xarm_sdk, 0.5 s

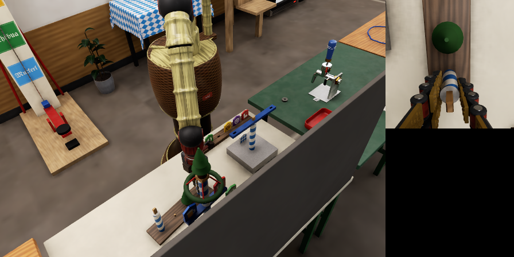R 583 -330 71, 0 0 -100, -98 -20 0, 23. Base. Camera 1168 -638 1012, -63 34 -69, 56 82 -10
arm.set_servo_cartesian([583.3, -329.7, 70.8, 179.8, 0.3, -78.3])
arm.set_gripper_position(146)
base.move(0.0, 0.0, 0.0)

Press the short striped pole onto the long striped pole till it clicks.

arm.set_servo_cartesian([582.8, -329.0, 88.7, 179.8, 0.2, -78.2])
arm.set_gripper_position(1)
